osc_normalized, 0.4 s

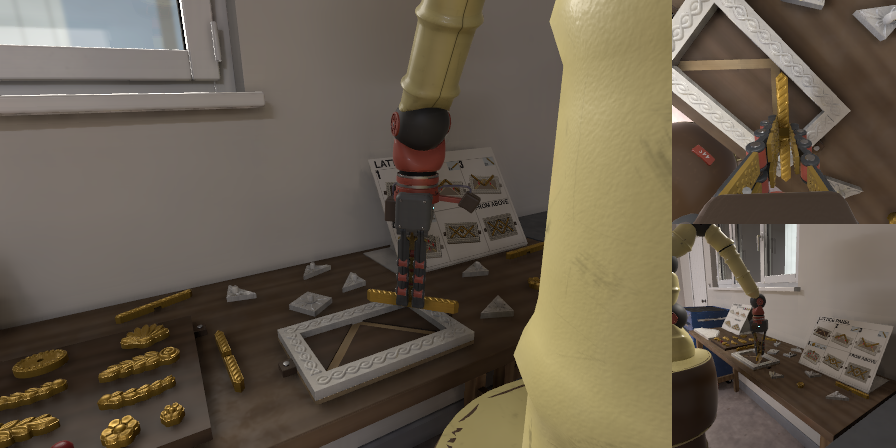R 435 -46 875, 4 2 -100, 78 -63 1, 13. Base. Camera -51 256 1160, 91 -32 -27, -35 -94 -5

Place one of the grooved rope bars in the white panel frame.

[0.013, 0.109, -0.074, 0.002, -0.003, -0.010, 1.00, 0.000, 0.000, 0.000]
